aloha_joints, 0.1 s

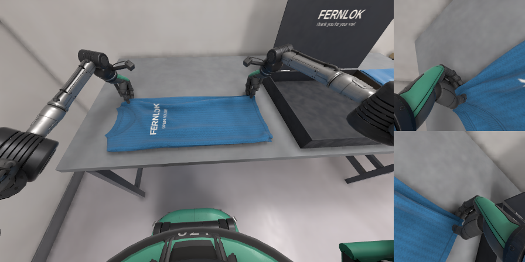R joints 85 39 -82 56 74 -62 18, 669 -301 31, -24 0 -97, 97 1 -24, 23, tips 15 28 124, 21 66 126, 4 66 125, -12 66 122, -28 68 109. L joints 64 31 -38 61 43 -77 14, 657 297 29, -24 -1 -97, -97 -2 24, 24, tips 15 -27 124, 21 -66 126, 4 -66 125, -13 -66 122, -27 -68 109. Torso joints 221. Base. Camera 145 -4 460, 58 -3 -81, -5 -100 1
[1.111, 0.548, -0.658, 1.068, 0.753, -1.351, 0.238, 0.25, 0.015, -0.027, 0.124, 0.021, -0.066, 0.126, 0.004, -0.066, 0.125, -0.013, -0.066, 0.122, -0.027, -0.068, 0.109, 1.490, 0.679, -1.425, 0.975, 1.299, -1.079, 0.315, 0.24, 0.015, 0.028, 0.124, 0.021, 0.066, 0.126, 0.004, 0.066, 0.125, -0.012, 0.066, 0.122, -0.028, 0.068, 0.109, 0.221, 0.000, 0.000, 0.000]

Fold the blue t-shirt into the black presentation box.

[1.114, 0.547, -0.658, 1.065, 0.753, -1.353, 0.236, 0.26, 0.015, -0.026, 0.124, 0.021, -0.068, 0.126, 0.004, -0.068, 0.125, -0.013, -0.068, 0.122, -0.027, -0.070, 0.109, 1.491, 0.681, -1.424, 0.978, 1.296, -1.078, 0.317, 0.25, 0.015, 0.027, 0.124, 0.021, 0.067, 0.126, 0.004, 0.067, 0.125, -0.012, 0.068, 0.122, -0.028, 0.070, 0.109, 0.221, 0.000, 0.000, 0.000]
